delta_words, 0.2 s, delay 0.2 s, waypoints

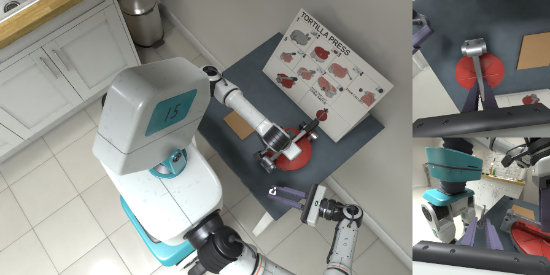R 186 1180 266, -86 35 38, 41 0 91, 22. L 252 1162 436, 33 90 27, -63 0 78, 13. Base. Camera 1241, -4 93 37, 100 4 0

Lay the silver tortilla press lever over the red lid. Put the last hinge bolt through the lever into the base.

R right 0 tipright 1 close 22 L down 11 near 2 tipaway 0 close 13 B500500499
